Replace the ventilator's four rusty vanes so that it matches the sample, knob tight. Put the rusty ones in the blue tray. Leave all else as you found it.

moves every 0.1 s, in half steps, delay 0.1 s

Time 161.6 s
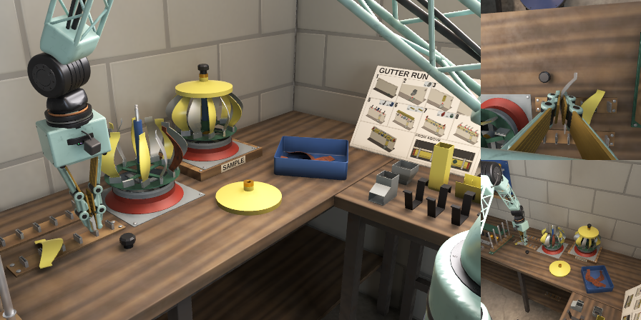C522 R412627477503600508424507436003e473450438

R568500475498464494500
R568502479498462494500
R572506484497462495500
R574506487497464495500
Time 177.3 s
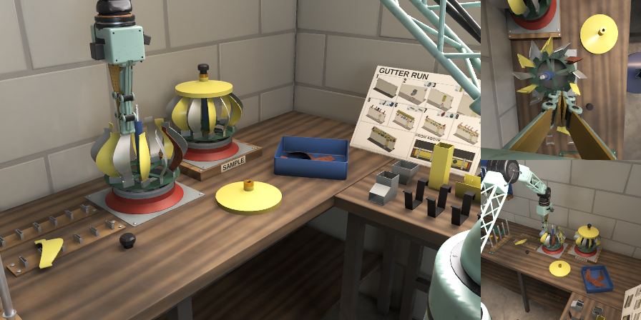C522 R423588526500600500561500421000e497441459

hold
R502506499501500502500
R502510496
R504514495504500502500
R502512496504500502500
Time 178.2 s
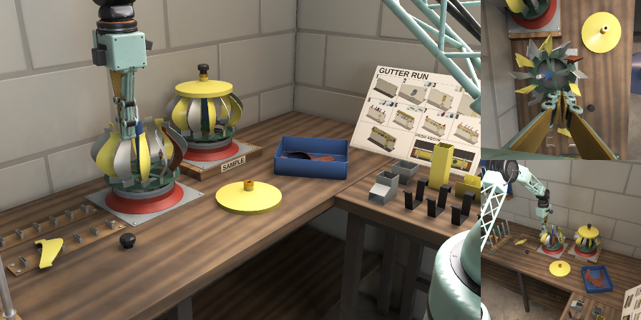C522 R423591525498600503561503421010e498440458

hold
hold
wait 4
R500486500
R504470499500500500506
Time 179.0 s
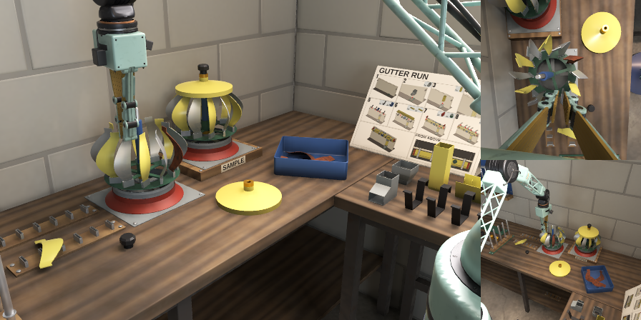C522 R423591525498600503561503421014e498439458

R528460502498500501500
R556464507497500500513
R572470523496500501500
R570476534494500502508
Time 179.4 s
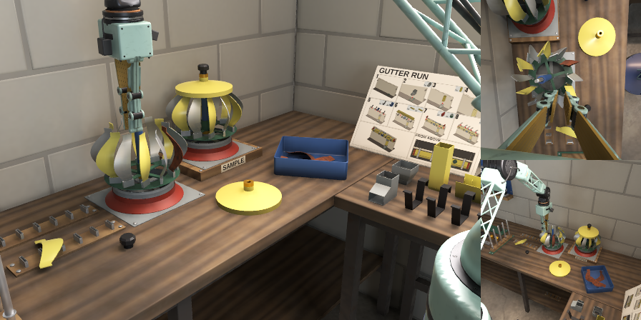C522 R429584525498600502561503421024e503434457

R557496550494500499500
R543512555494500499500
R524520549
R514514534499500498500
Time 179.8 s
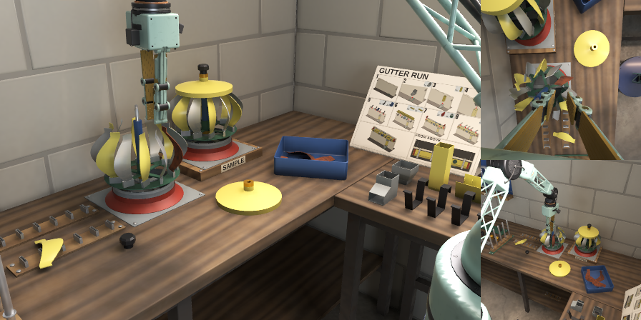C522 R441582534497600499561501421032e511433463

R503508515
hold
hold
hold
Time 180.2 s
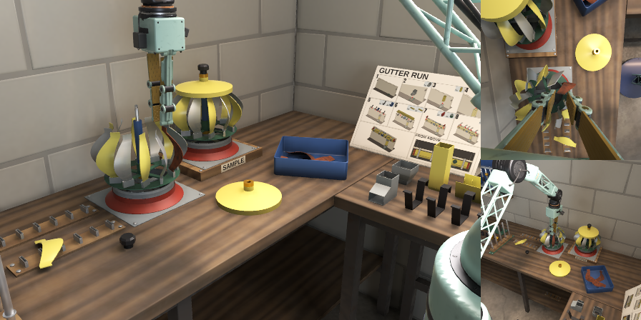C522 R443585539497600497561500421032e511436466

R500510500
R499522498
R499530498
R499526498
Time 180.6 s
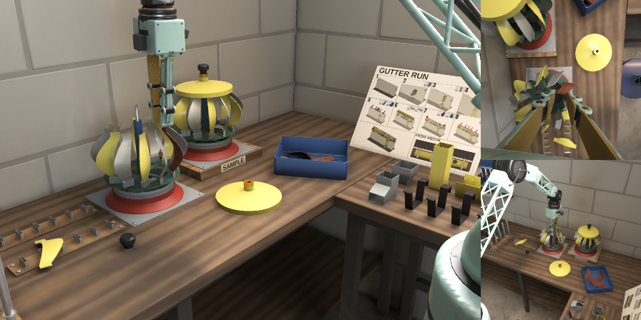C522 R443587539497600498561500421032e510436467

R500516500
hold
hold
R500500500502500499479
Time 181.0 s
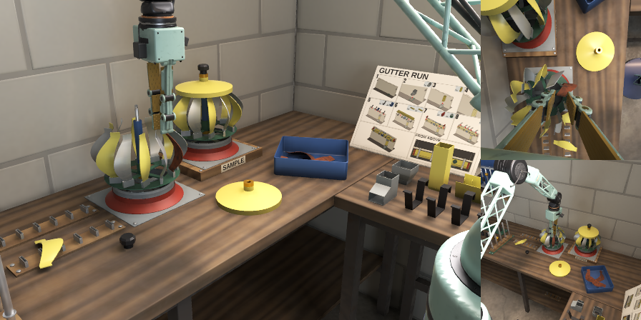C522 R443590539497600498561500421032e509438468

hold
hold
hold
hold
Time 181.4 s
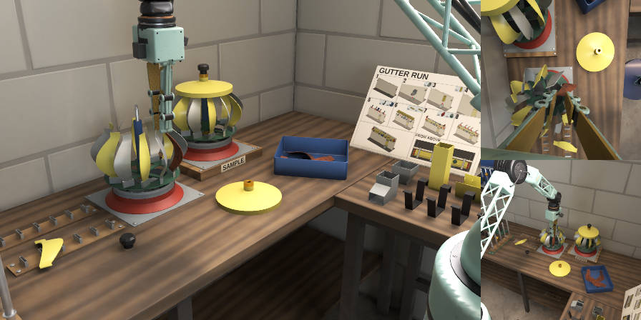C522 R443590539498600499561500421023e509438467

hold
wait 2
R498498497500500497500
R494494495504500495500
R494488495
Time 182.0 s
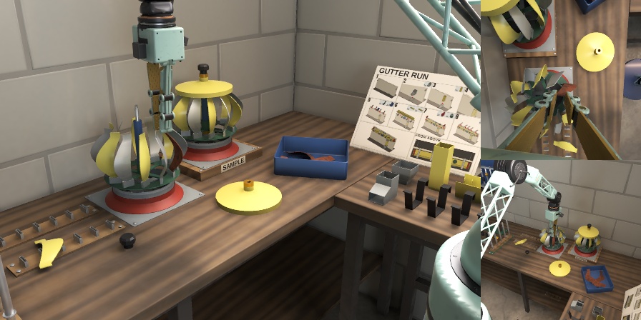C522 R443590538498600499561500421022e509438467

R498482497
R500478500
R504472499
R527466496
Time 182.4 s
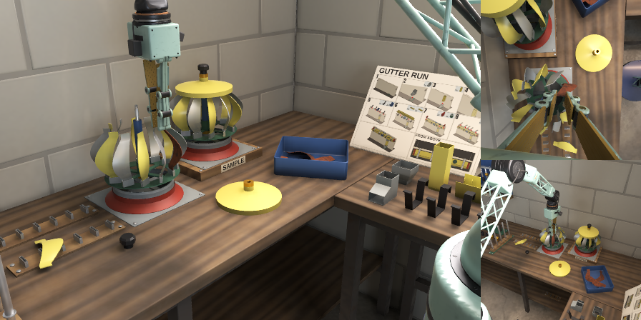C522 R442587538500600501561500421022e508437465

R554458489
R579454484
R592456484497502500500
R594470502495508503500
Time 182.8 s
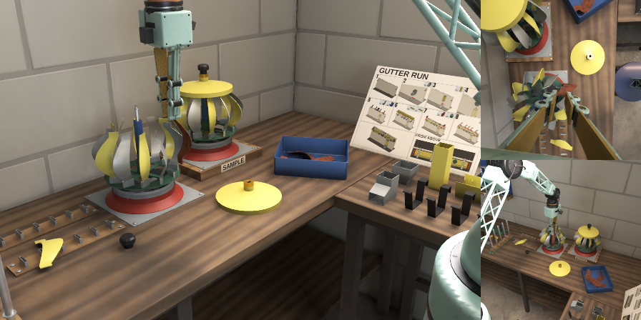C522 R451579536499600501561502421022e516428461

R593488525494514509500
R589506550493520517500
R586514564492524523500
R585518570493526525500
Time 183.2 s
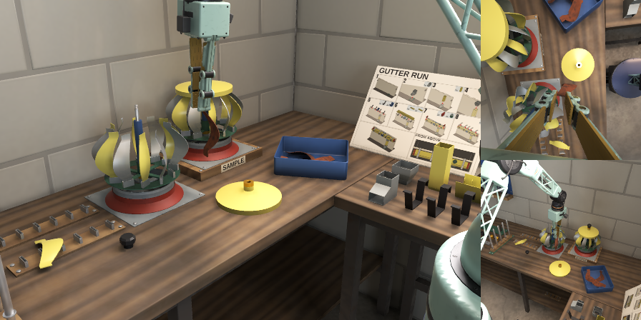C522 R471576539491600499553504415022e531421462

R585518570494528526500
R585516570497528527500
R587516571497528527500
R585518570496528525500
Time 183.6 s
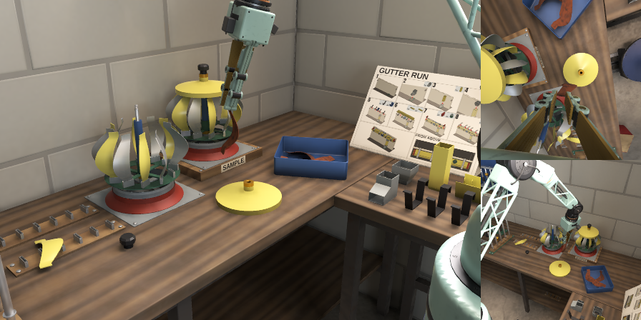C522 R488579554472596497535507406022e548422473

R585518570494528526500
R585518570494526526500
R584518571496526525500
R584520571496528525500
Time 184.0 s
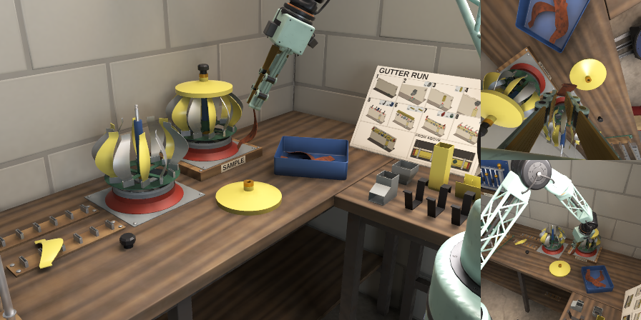C522 R504583566457590500516508402022e564427484

R583522569496528525500
R580530566496526525500
R574542560497524524500
R563560551498522521500
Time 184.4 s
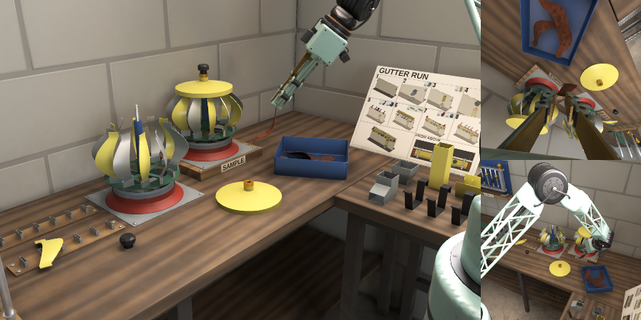C522 R524588582440580506494504400022e581435495

R554574543499518516500
R547582528500514510500
R547582511500510507500
R555570498
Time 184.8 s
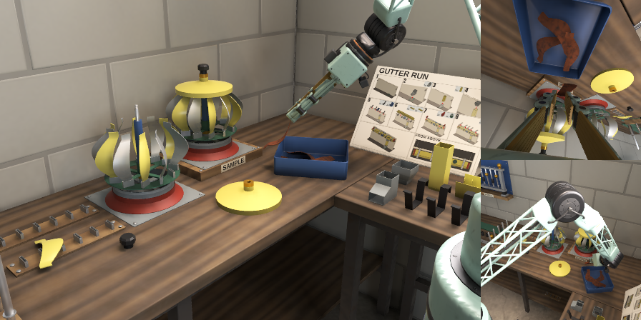C522 R536602592431572512482500402022e592449507

R564560490
R561554486
R555554488
R545554491
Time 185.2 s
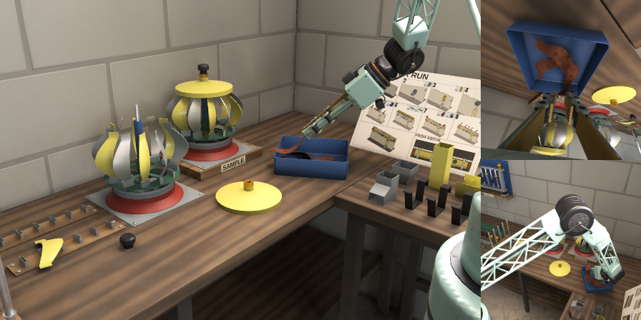C522 R548615590430570515479500402022e602458513

R538552491
R529546492
R521542495
R517538496
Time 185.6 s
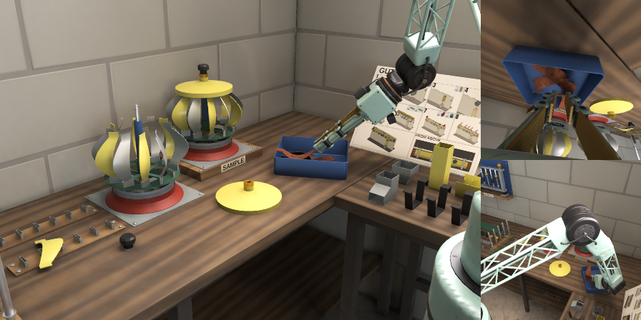C522 R556625589430570514480500402022e608465517

R513530498
R506518498
R503506500500500500511
hold
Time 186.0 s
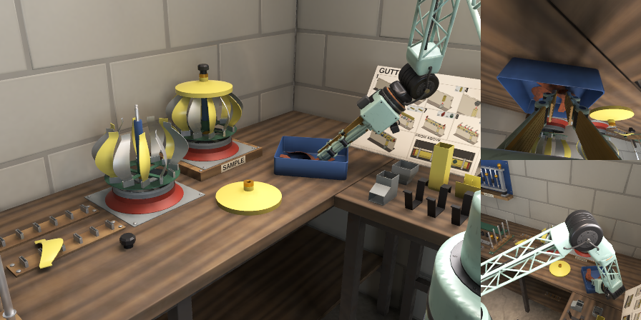C522 R559632588430570514480500402022e610469519

hold
hold
hold
hold
